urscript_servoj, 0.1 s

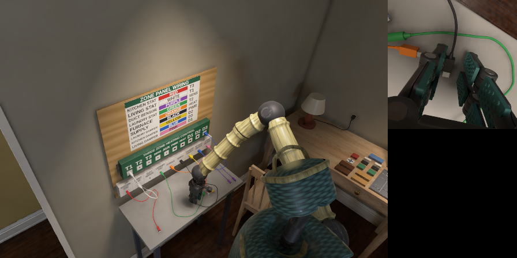R joints 122 2 36 111 -70 -33 50, 628 68 56, 6 3 -100, -55 84 0, 26. Torso joints 674. Camera -235 454 1332, 72 -29 -63, -34 -94 5
servoj([2.1218, 0.0360, 0.6370, 1.9346, -1.2167, -0.5763, 0.8771])
rq_move(195)
set_torso([0.674])

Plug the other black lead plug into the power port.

servoj([2.1106, 0.0334, 0.6352, 1.9256, -1.2112, -0.5854, 0.8592])
rq_move(213)
